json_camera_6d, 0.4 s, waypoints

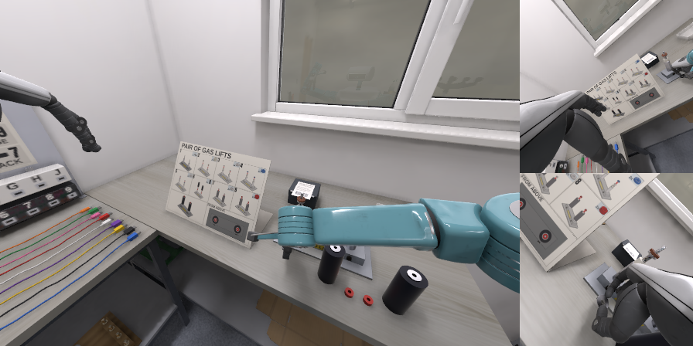R 81 219 506, 0 87 49, 28 -47 84, 9, tips 18 29 107, 19 62 109, 6 44 62. L -305 -21 250, 0 88 48, -21 47 -86, 96, tips 15 12 123, 21 -106 124, 4 -106 125. Base. Head 12 29. Camera 501, 0 -88 -48
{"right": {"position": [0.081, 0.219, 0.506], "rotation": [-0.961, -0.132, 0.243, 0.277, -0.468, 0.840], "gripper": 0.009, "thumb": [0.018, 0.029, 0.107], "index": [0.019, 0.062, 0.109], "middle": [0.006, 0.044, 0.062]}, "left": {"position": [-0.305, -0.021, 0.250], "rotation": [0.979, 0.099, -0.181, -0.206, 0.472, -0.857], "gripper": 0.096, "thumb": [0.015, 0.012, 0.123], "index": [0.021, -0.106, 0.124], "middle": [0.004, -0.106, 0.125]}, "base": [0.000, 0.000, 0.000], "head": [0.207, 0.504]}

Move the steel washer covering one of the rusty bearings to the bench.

{"right": {"position": [0.076, 0.275, 0.524], "rotation": [-0.953, -0.144, 0.265, 0.302, -0.464, 0.833], "gripper": 0.000, "thumb": [0.018, 0.035, 0.104], "index": [0.020, 0.054, 0.104], "middle": [0.006, 0.045, 0.062]}, "left": {"position": [-0.305, -0.021, 0.250], "rotation": [0.978, 0.099, -0.181, -0.207, 0.472, -0.857], "gripper": 0.096, "thumb": [0.015, 0.012, 0.123], "index": [0.021, -0.106, 0.124], "middle": [0.004, -0.106, 0.125]}, "base": [0.000, 0.000, 0.000], "head": [0.207, 0.504]}
